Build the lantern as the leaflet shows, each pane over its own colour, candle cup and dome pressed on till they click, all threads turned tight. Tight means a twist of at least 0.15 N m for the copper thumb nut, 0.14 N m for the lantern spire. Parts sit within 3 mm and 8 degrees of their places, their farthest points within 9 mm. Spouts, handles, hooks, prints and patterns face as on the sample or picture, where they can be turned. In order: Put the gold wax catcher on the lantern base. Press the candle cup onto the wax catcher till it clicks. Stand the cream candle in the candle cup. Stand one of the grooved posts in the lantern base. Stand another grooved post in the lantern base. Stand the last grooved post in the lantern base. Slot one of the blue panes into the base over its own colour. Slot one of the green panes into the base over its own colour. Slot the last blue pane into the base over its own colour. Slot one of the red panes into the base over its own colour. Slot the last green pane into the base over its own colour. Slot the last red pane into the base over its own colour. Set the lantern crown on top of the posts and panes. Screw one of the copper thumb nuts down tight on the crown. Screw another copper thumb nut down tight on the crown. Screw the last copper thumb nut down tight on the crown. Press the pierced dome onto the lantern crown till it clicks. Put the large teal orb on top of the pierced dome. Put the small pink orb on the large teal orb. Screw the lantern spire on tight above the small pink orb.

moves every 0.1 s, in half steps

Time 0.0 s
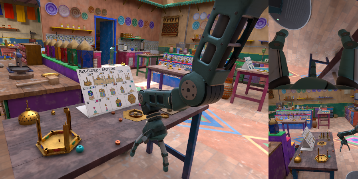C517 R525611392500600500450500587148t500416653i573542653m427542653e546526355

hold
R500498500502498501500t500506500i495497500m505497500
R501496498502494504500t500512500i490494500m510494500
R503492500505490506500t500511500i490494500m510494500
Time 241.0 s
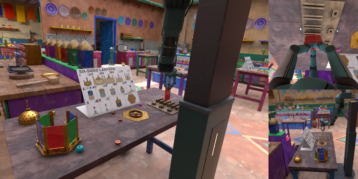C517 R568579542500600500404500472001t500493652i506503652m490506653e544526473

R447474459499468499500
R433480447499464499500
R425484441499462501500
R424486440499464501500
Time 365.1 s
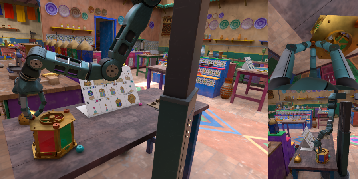C517 R399575400500600499589500455016t500484652i515508653m486508652e474528422

R500508500502614499500
R500508500501614497500i500500499
R500502500501614497500
R500496500501598497500t500499500i499500499
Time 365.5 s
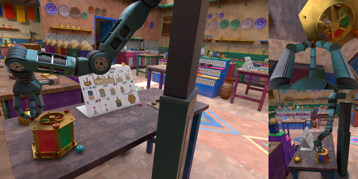C517 R398575400499600500528500404016t500484653i515508652m486508653e464521414

R500490500501522497500
R500486500499438498500i500500501
R503488501500396500500
R503494503501388502500
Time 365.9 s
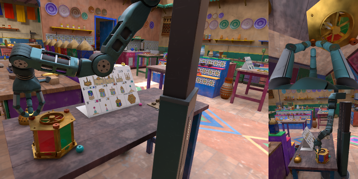C517 R398573400500600500565500424017t500483652i515508653m486508653e466523416

R503498503500386500500
R501502502500386500500t500501500
R498508501500386500500
R498514501500402500500
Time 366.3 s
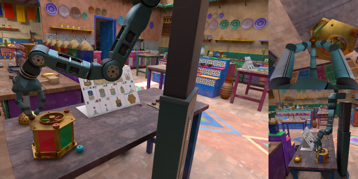C517 R398574400501600500600499496016t500484652i515508653m486508653e475529423

R501516502499480503500
R501514502498562501500
R502510499500604500500
R502508499502614499500
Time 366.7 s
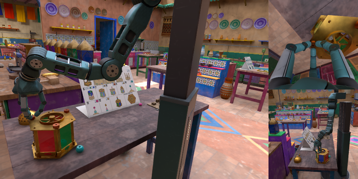C517 R399575400499600499590500457016t500484652i514508653m486508653e474528422

R500508500502616499500
R500508500501618497500
R500502500501616497500i499500499
R500496500502600499500
